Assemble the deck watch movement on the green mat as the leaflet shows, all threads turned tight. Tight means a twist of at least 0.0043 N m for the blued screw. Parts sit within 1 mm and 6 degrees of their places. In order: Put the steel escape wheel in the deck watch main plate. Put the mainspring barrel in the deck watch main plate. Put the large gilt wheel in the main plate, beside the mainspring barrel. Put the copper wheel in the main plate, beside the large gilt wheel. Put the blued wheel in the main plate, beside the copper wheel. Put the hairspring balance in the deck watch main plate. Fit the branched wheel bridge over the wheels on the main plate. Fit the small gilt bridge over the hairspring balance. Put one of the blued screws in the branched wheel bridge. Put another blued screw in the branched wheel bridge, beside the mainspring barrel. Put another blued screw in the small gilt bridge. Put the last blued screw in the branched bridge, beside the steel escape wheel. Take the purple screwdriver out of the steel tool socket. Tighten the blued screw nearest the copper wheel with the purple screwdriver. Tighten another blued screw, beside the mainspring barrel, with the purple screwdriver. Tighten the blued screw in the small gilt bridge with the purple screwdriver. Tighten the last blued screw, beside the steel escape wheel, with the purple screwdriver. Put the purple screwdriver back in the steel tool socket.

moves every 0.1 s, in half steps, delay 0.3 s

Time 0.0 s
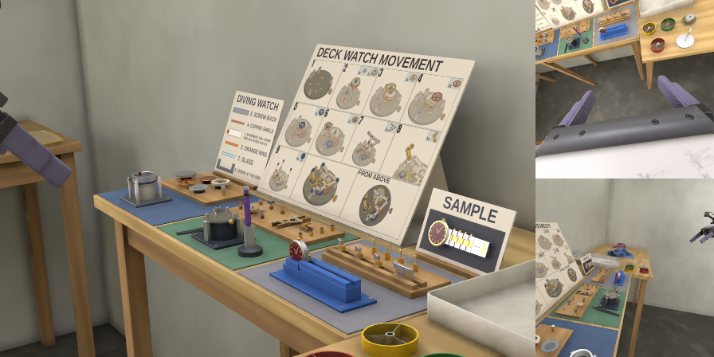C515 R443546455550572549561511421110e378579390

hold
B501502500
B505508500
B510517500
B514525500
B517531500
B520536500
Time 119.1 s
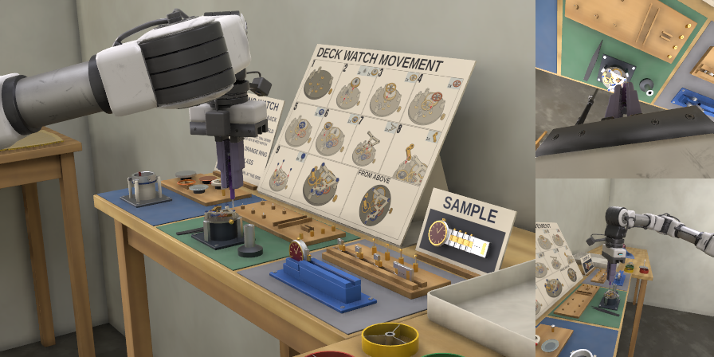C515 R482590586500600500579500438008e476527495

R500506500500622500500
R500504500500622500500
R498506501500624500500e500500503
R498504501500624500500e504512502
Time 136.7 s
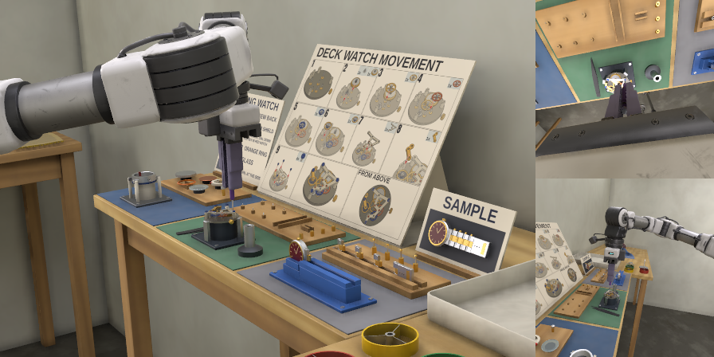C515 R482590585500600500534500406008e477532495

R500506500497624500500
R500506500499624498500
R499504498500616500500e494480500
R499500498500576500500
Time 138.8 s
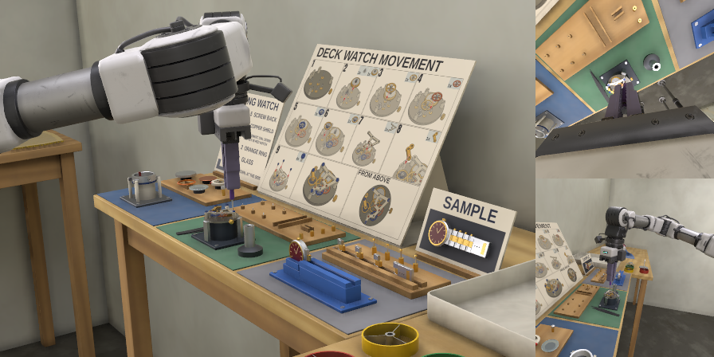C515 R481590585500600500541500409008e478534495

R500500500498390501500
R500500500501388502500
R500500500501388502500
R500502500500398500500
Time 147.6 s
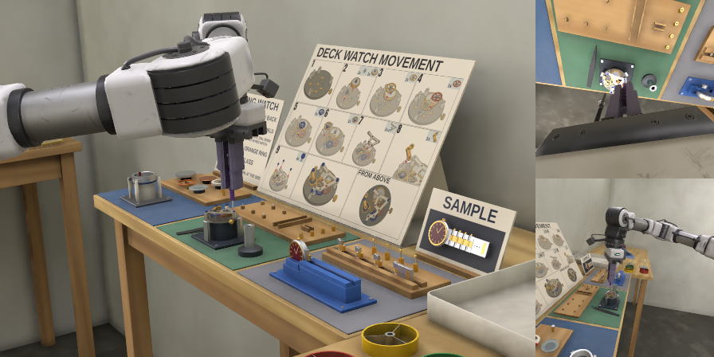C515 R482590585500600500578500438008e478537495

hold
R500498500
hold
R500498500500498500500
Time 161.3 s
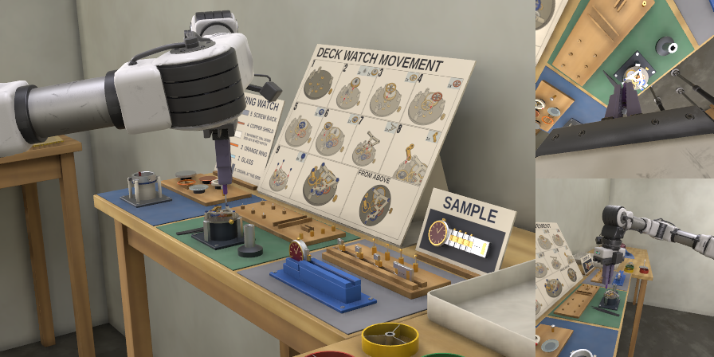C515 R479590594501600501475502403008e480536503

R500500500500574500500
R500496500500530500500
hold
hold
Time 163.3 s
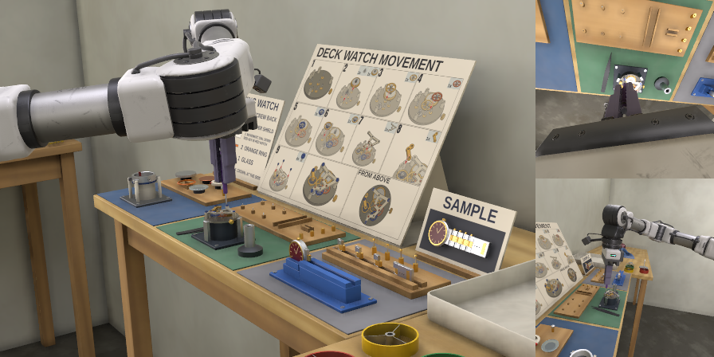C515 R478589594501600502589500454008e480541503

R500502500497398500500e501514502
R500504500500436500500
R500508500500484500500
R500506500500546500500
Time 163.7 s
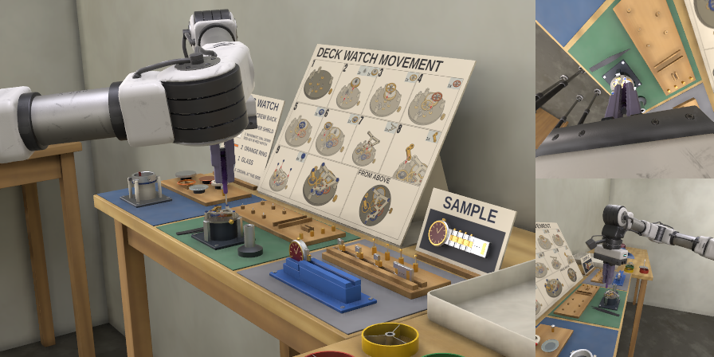C515 R478589594502600501595498531008e480542503

R501506502500594500500
R503506500501618502500
R502506499501624502500e500498500
R502506499501626502500
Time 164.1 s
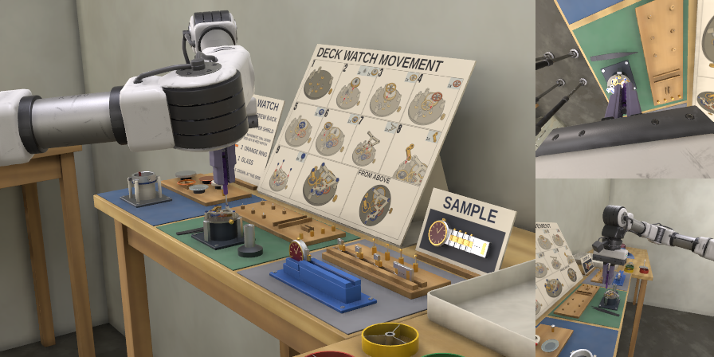C515 R478590594502600501596498527008e480542503

R502506499500624500500
R502506499500624500500
R502506499500624500500
R502506499500626500500e499492498
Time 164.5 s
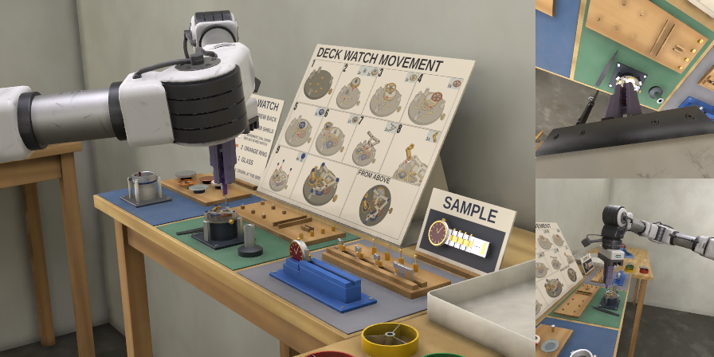C515 R478590594501600502581500442008e480541503

R502504499500626500500
R502504499501624502500
R502504499501624502500
R500504497500624500500e498488501
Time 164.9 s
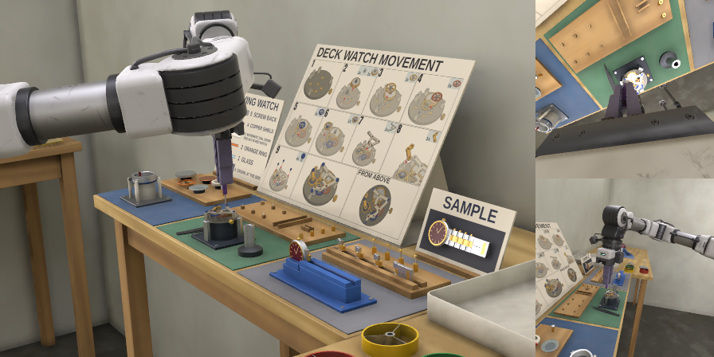C515 R478590594501600502505502400008e480538503

R499504498500616500500
R500500500501576502500
R500498500500522503500
R502498499498456501500
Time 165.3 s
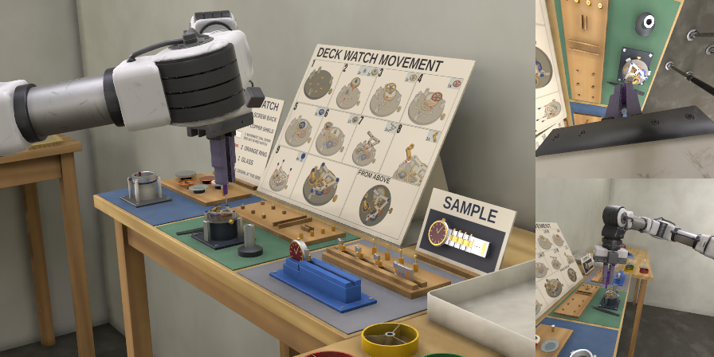C515 R478590594502600502426502433008e479535502

R500498500499406498500
R500500500499384498500
R500500500499380498500
R500500500499378498500e503520503
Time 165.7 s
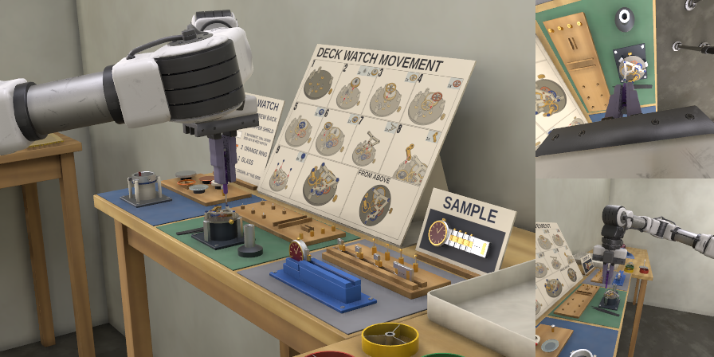C515 R479589593501600501427501431008e479535502

R500500500499378498500
R498500501499378498500
R498500501499378498500
R500500500497378500500
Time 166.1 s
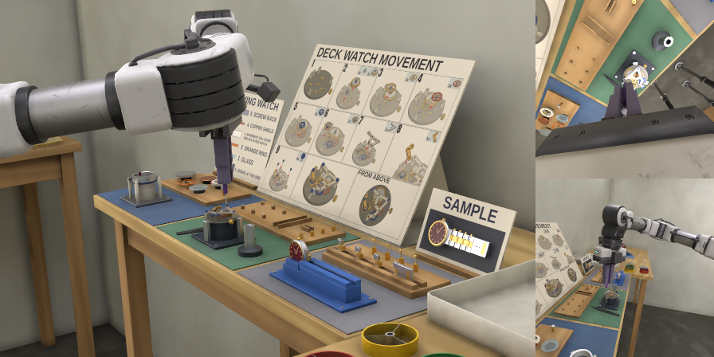C515 R479589594501600501507501400008e480539503

R500500500497378500500
R500500500500378500500
R500500500500378500500
R500500500497378500500e502516499
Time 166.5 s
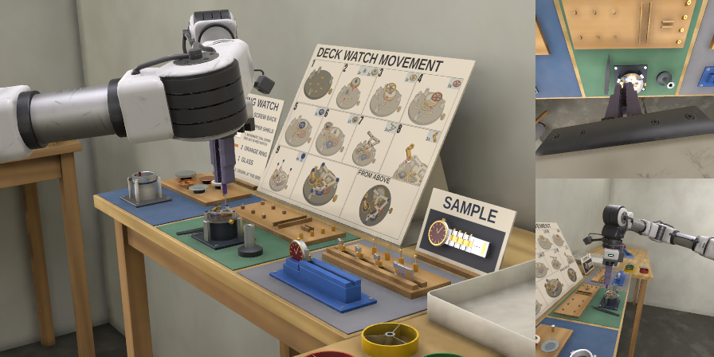C515 R478589594501600501582499443008e480541503

R500502500497386500500
R500506500500428500500
R500506500500482500500
R500506500500546500500
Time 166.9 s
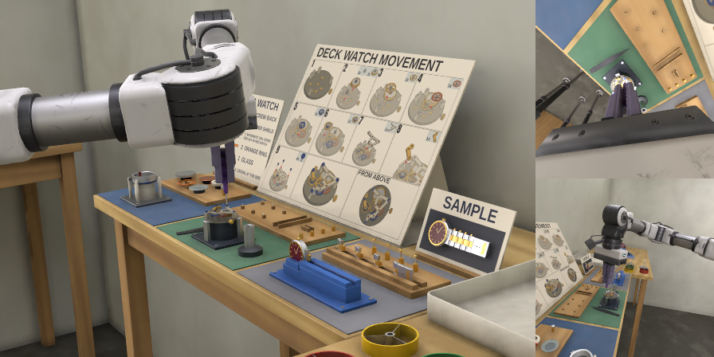C515 R478589594501600501596498529008e480543503

R500506500501594502500
R500506500501618502500e500498500
R500506500501624502500
R500506500500624500500
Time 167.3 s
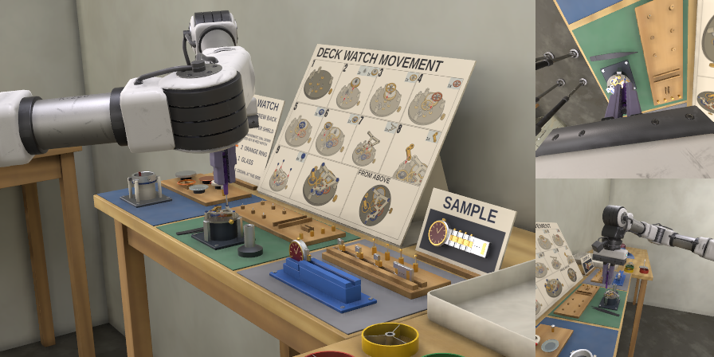C515 R478590594501600501596498527008e480543503

R502506499500624500500
R502506499501626502500
R502506499501626502500e499496496
R502506499500624500500
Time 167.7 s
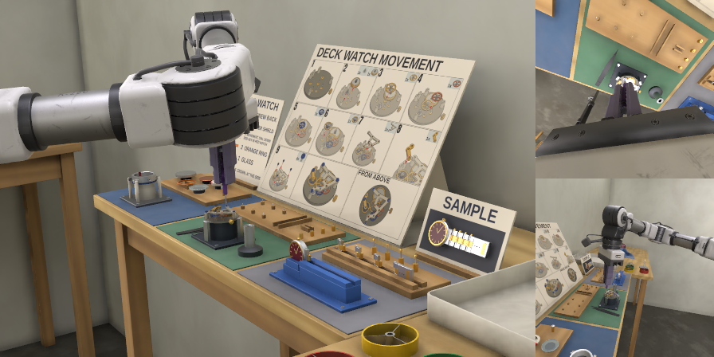C515 R478590594501600501582500442008e480541503

R502506499498624501500
R502506499500626500500
R500504497500626500500e499490498
R500504497500624500500
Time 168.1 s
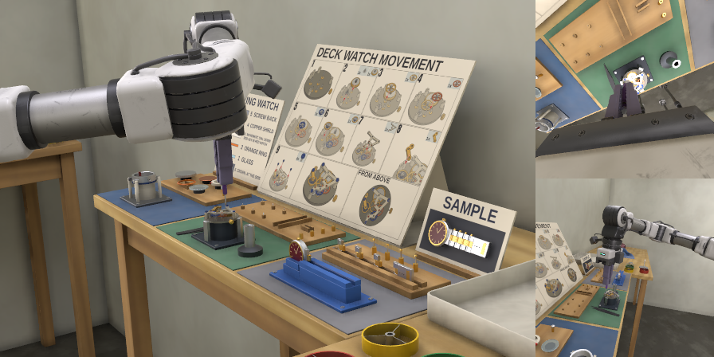C515 R478590594501600502506502400008e480539503

R500504500501616502500
R500500500501576502500
R500496500
hold
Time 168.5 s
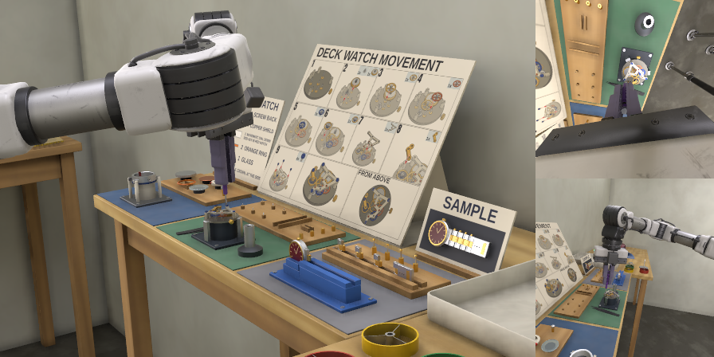C515 R478590594502600502426502433008e479536502

hold
hold
R500500500497456500500
R500500500497410500500
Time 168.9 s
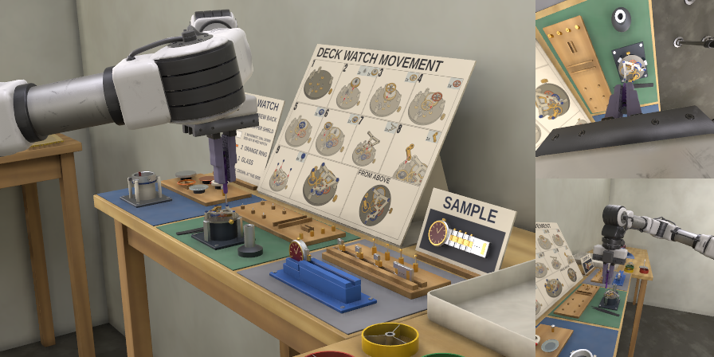C515 R478589594501600502413502451008e479535502

R500502500499390498500
R500502500500388500500e503520500
R500500500500388500500
R501500502499388498500
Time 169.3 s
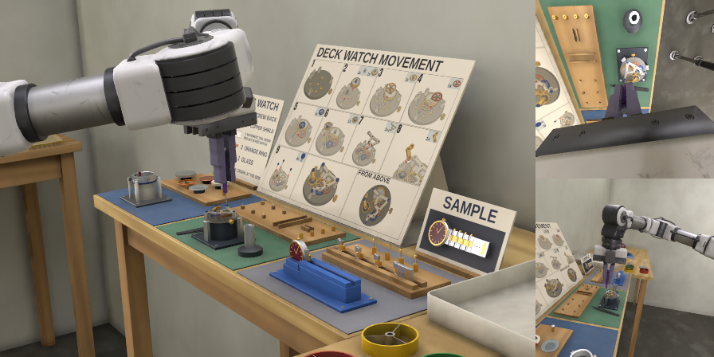C515 R478589594501600501440501420008e480536503

R500500500499388498500
R500500500499390498500
R500500500499390498500
R500500500499388498500e501514502
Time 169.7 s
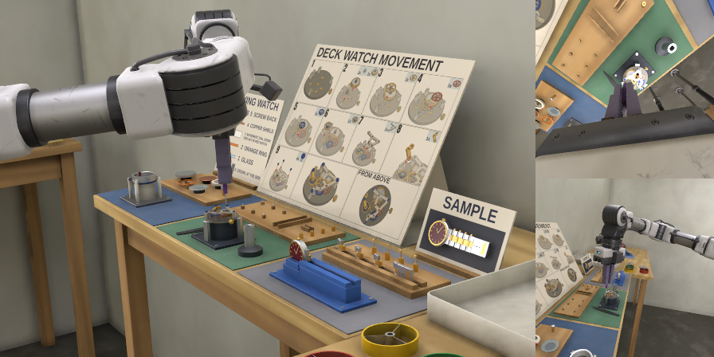C515 R479589594501600501518501402008e480539503

R498500501498388501500
R498500501498388501500
R500500500499388498500
R499500498499388498500
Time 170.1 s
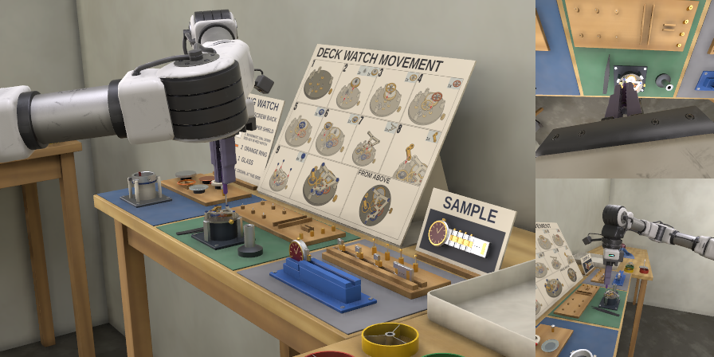C515 R479589594502600501584499446008e480542503

R499500498498390501500
R500502500498396501500
R500504500500434500500
R500506500500484500500
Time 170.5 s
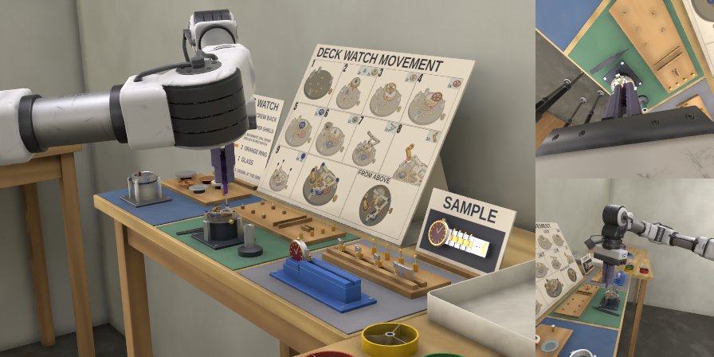C515 R478589594501600501597498525008e480543503

R502506499500546500500e500508497
R502506499500594500500
R502506499500618500500
R502506499500624500500
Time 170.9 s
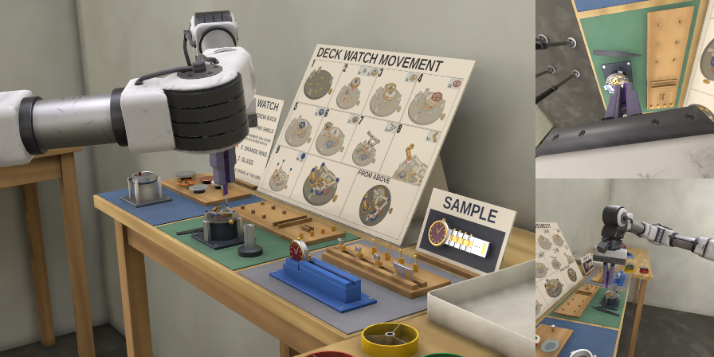C515 R478590594501600501583499556008e480544503

R502506499500624500500e500496500
R502506499500624500500
R502506499500626500500
R502506499500626500500
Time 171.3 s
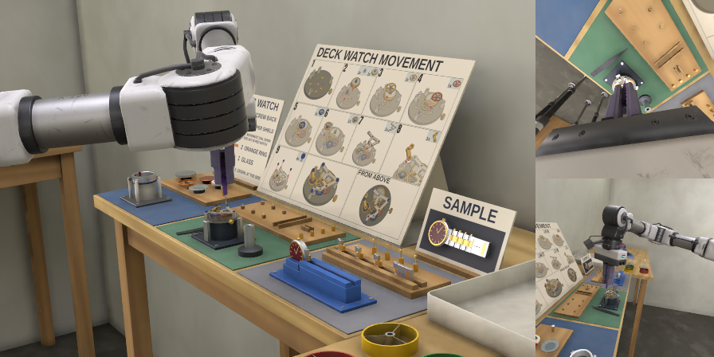C515 R478590594501600502597499475008e480542503

R502506499501624502500e499496496
R502506499501624502500
R502506499498624501500
R500504497498624501500e500490503
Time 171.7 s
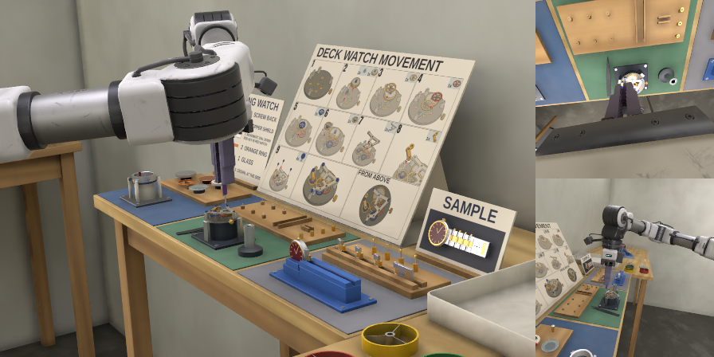C515 R478590594501600502541501409008e480541503

R500504497500624500500
R500504497501616502500
R500502500500574500500
R500498500498522501500
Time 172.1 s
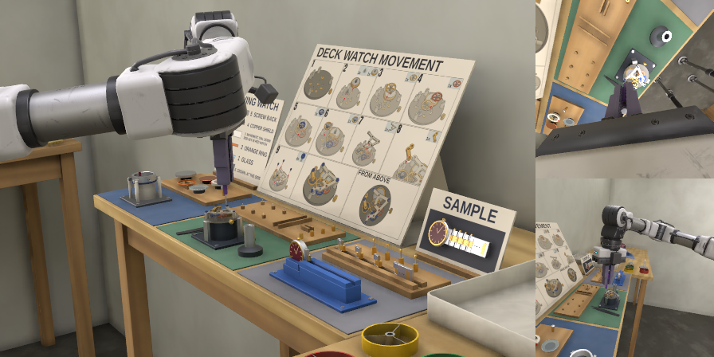C515 R478590594501600501454502411008e480538503

R500498500500456500500
R500498500500406500500
R500498500499384498500
R500500500499378498500e502520506
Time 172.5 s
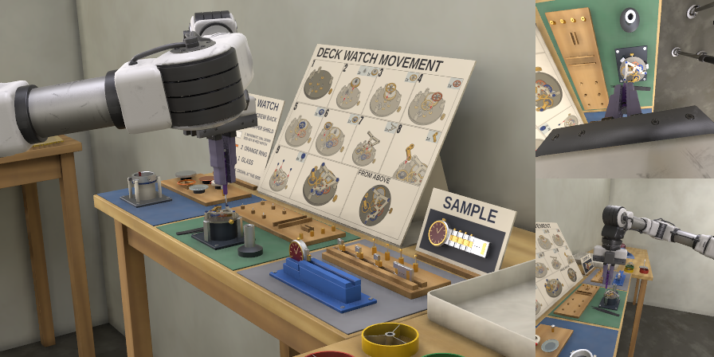C515 R478590594501600501424501434008e480537502

R500500500499378498500
R500500500499378498500
R500500500499378498500
R498500501499378498500
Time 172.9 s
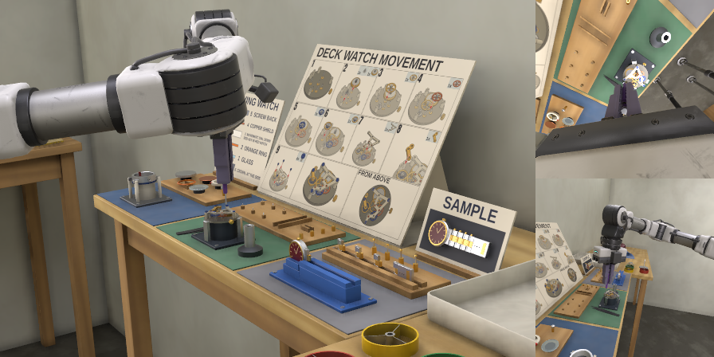C515 R478589594501600501499501400008e480541503

R500500500497378500500
R500500500497378500500
R500502500498378501500e501518502
R500502500500378500500
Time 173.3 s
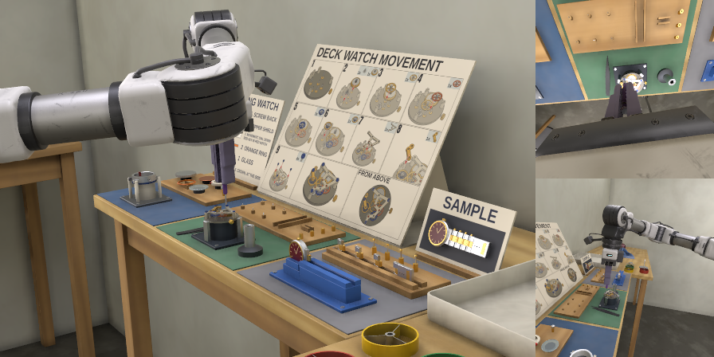C515 R478589594502600501578500437008e480542503

R500500500500378500500
R500500500499386498500
R500504500499428498500
R500506500500482500500
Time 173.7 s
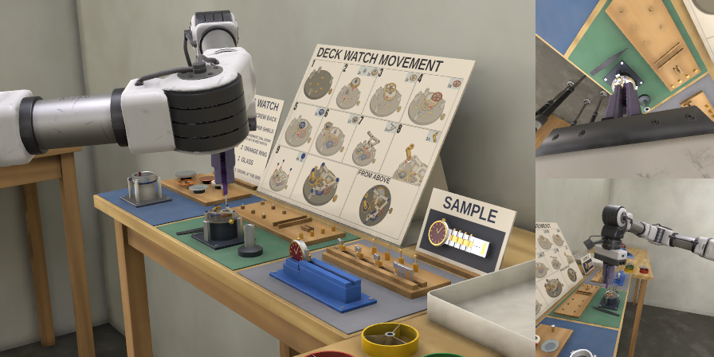C515 R478589594501600501598499522008e480544503

R500506500501546502500
R500506500501596502500
R500506500501618502500e500500503
R500506500501624502500
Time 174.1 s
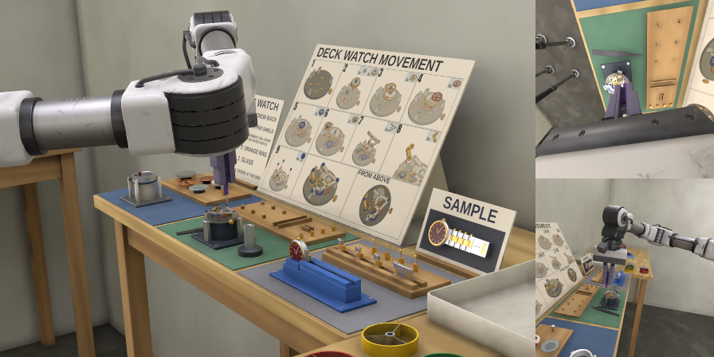C515 R478590594502600502583498556008e480544503

R500506500501624502500
R502506499501624502500
R502506499498624501500e500496500
R502506499498626501500
